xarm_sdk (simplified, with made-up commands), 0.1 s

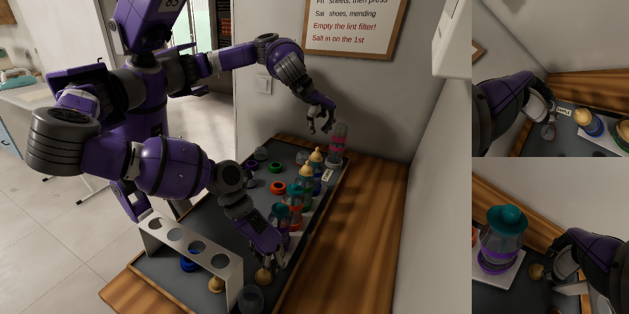R 578 -186 964, 0 0 -100, 99 -13 0, 27, tips 15 26 124, 24 67 125, 6 68 125, -10 40 66. L 558 223 1122, 1 5 -100, -71 -70 -4, 23, tips 16 -28 124, 24 -66 125, 6 -66 126, -10 -41 65. Base. Camera 733 -527 1477, -47 71 -53, 84 54 -2
right.set_servo_cartesian([578.0, -185.6, 964.3, -179.9, 0.2, 82.3])
right.set_gripper_position(240)
right.move_thumb(15.1, 25.7, 124.3)
right.move_index(23.9, 67.4, 124.9)
right.move_middle(6.0, 68.0, 124.7)
right.move_ring(-9.8, 40.2, 66.1)
left.set_servo_cartesian([557.7, 223.2, 1122.3, -177.6, 1.8, -45.6])
left.set_gripper_position(207)
left.move_thumb(15.5, -27.7, 124.4)
left.move_index(24.2, -66.1, 125.4)
left.move_middle(5.8, -66.0, 125.7)
left.move_ring(-9.9, -40.6, 64.7)
base.move(0.0, 0.0, 0.0)

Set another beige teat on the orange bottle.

right.set_servo_cartesian([578.9, -185.0, 954.4, -180.1, 0.1, 82.2])
right.move_thumb(15.2, 24.9, 124.2)
right.move_index(23.9, 67.6, 124.9)
right.move_ring(-9.8, 39.8, 66.1)
left.set_servo_cartesian([546.8, 255.0, 1131.8, -178.9, 0.8, -60.6])
left.set_gripper_position(210)
left.move_thumb(15.6, -27.5, 124.5)
left.move_index(24.1, -66.2, 125.4)
left.move_middle(5.7, -66.6, 125.6)
left.move_ring(-9.9, -40.6, 65.8)
base.move(0.0, 0.1, 0.0)
